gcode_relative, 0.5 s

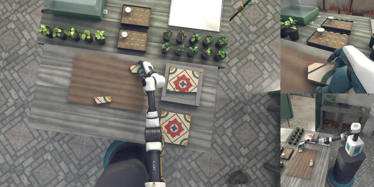R 749 -332 851, 24 55 -80, 92 -39 1, 47, tips 15 4 124, 15 89 125, 6 44 74, -10 40 66, -21 39 60. Base. Camera 465 -252 2042, 10 -3 -99, -32 -95 0

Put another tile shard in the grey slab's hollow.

G91 G1 X-0.1 Y-0.6 Z-1.7 A0.0 B0.0 C0.0 S37.1
M100 (thumb) -0.1 6.9 0.0
M100 (index) 0.0 -6.2 0.0
